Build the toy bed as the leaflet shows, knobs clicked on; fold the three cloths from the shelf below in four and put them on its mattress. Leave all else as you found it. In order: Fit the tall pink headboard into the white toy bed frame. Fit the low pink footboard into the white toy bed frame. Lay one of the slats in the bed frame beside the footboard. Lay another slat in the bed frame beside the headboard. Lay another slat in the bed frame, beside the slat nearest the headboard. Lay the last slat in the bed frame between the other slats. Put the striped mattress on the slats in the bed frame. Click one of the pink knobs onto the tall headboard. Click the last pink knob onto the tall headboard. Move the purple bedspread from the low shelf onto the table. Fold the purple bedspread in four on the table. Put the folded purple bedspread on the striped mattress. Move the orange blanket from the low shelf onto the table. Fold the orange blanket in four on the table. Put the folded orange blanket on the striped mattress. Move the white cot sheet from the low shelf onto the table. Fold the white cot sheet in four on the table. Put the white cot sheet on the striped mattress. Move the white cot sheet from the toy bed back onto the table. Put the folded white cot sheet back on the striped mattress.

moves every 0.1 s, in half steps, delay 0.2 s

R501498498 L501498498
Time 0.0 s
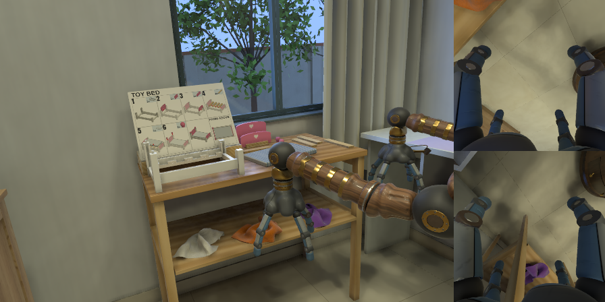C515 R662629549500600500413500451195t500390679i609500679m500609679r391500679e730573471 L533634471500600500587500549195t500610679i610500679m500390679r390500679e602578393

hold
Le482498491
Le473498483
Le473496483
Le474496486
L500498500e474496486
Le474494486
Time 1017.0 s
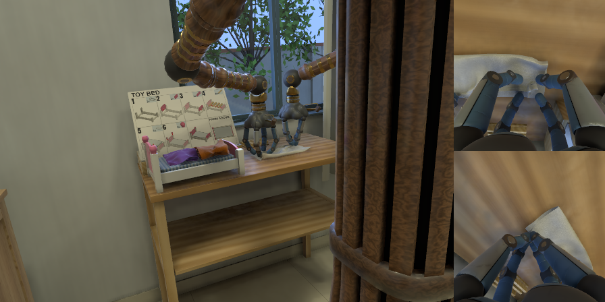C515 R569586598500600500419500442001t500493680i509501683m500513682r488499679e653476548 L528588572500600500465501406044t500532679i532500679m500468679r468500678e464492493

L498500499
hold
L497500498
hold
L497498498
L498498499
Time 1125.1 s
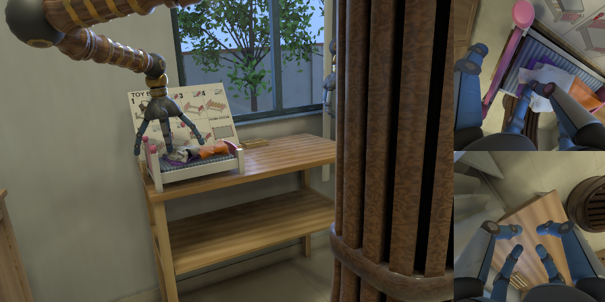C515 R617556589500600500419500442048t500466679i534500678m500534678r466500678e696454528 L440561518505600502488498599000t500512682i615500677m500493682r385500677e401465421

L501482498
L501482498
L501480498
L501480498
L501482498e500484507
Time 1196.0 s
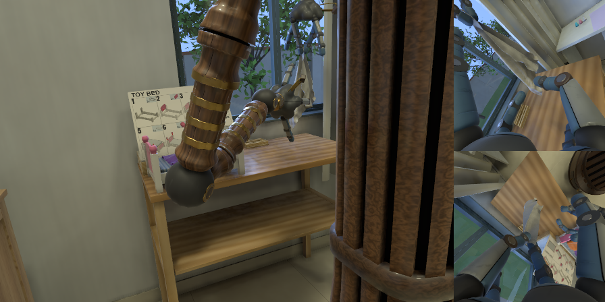C515 R577486580493599516408500460000t500492681i616500677m498507682r385500677e679415532 L560536554551514585586501448032t500526679i646500657m500475679r354500657e471558411

R497498498502514501500e492520512 L509502496502496497500
R498498496501514498500 L509502496
R498498496501512498500 L507500497503498499500
R498498496500510500500 L505500496503498499500
R499498497500510500500 L504500498503498499500
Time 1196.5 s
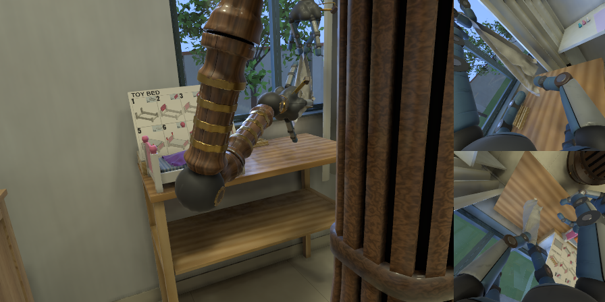C515 R577486580495598517404500473000t500492681i616500677m498507682r385500677e678418533 L563537554549511587587500451032t500526679i646500657m500475679r354500657e477560408

R499498497500508500500 L504500498501498498500
R498498496500506500500 L505500496
R498498496500504500500 L502500497
R498498496500504500500 L499500497
L499500497
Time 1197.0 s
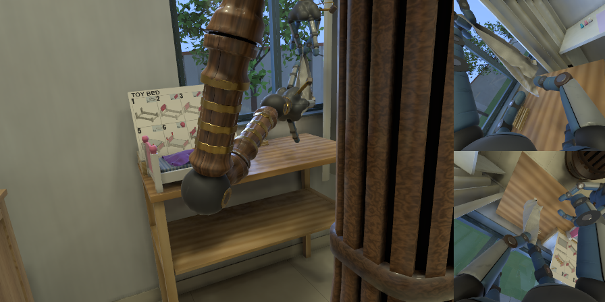C515 R577486580497599517402500483000t500492681i616500677m498507682r385500677e677417534 L565537554548509587588500452032t500526679i646500657m500475679r354500657e480561407

R499498497
hold
hold
hold
hold
L498498499503500499500t500499500m500501500
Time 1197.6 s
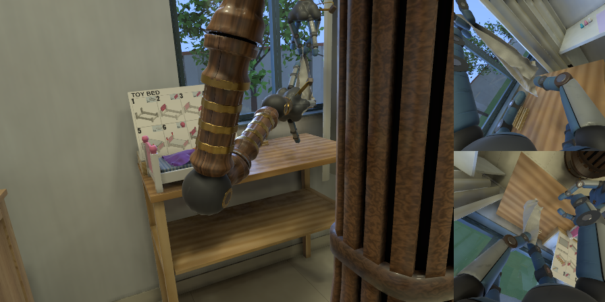C515 R577486580497599517401500485000t500492681i616500677m498507682r385500677e677417534 L565537554548510587588500452032t500526679i646500657m500475679r354500657e480561407

L498498499503502499500t500496498i498500502m500506497r502500502
L499500502t500498500i501500500m500502500r499500500
L498500503502504501500t500499500i500500501m500503499r500500501
L500500504503506502500t500496498i496500504m500506497r504500503
L497500505504508500500t500501500i499500500m499500500r501500500
L497502508504508500500t500497499i499500501m500503499r501500501
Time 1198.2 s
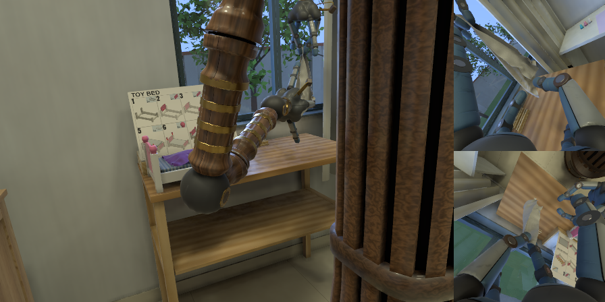C515 R577486580497599517401500485000t500492681i616500677m498507682r385500677e677417534 L565538555549508587587501451026t500524678i646500657m500478678r354500658e479561408

L498502511504508500500t500495498i494500505m500507497r505500504
L498500511504510500500t500492496i492500506m500511494r508500506
L496500510503510502500t500503502i503500497m500496502r497500497
L497500508505510503500m500490505
L499502509506510502500r494500495
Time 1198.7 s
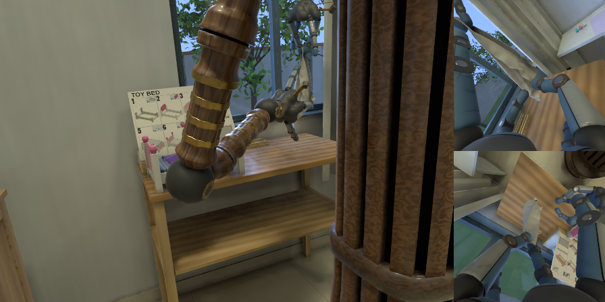C515 R577486580497599517401500485000t500492681i616500677m498507682r385500677e677417534 L565538558556506583583504444011t500517675i639500664m500487674r361500663e469556415

L498502511504510500500m500496502r497500498
L498500511504510500500
L496500510504510500500
L495500511504508500500
L498500511505508503500
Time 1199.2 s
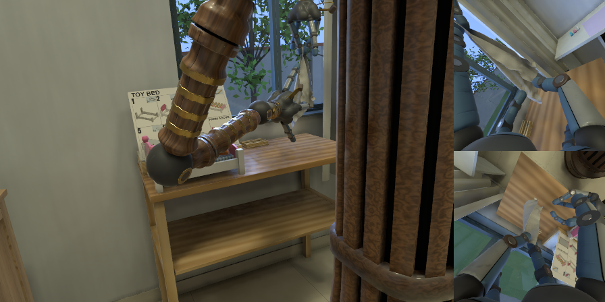C515 R577486580497599517401500485000t500492681i616500677m498507682r385500677e677417534 L565539562563503578577508437025t500523679i645500658m500478678r354500657e457549425

L498502511505510503500
L498502511504510500500
L498500511504510500500
L501500513505510503500
L503500514503508502500
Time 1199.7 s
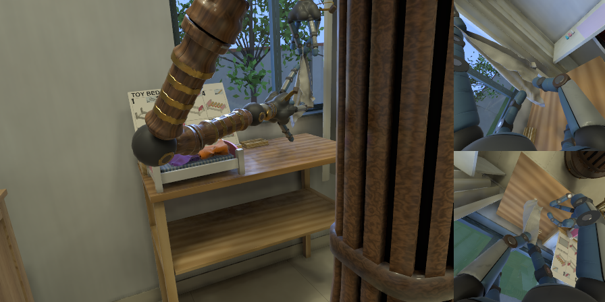C515 R577486580497599517401500485000t500492681i616500677m498507682r385500677e677417533 L565539565569501572572511431026t500523679i646500658m500477679r354500657e448539436

L509500513503506499500
L513500513
L516500515
L519498515
L517500514
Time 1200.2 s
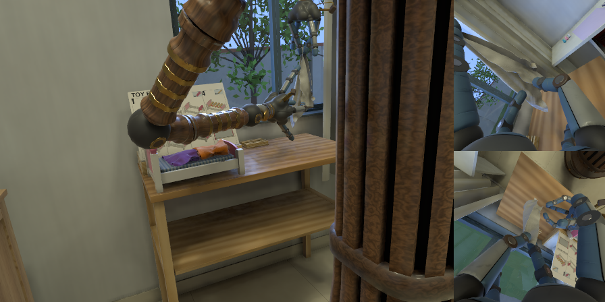C515 R577486580497599517401500485000t500492681i616500677m498507682r385500677e677417533 L567540570574500567567514427026t500523679i646500658m500477679r354500657e445531446

L514500511
L511498509
L510500506
L508500505
L505498503
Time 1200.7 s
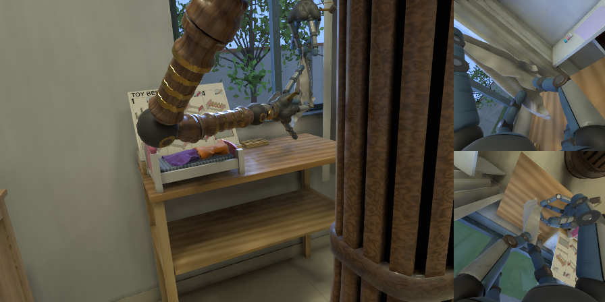C515 R577486580497599517401500485000t500492681i616500677m498507682r385500677e677417533 L572540574574500567567514427026t500523679i646500658m500477679r354500657e449531450

hold
hold
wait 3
L501496498t500498500m500502500
L503496499t500496500m500504500
L502496501t500496500m500504500
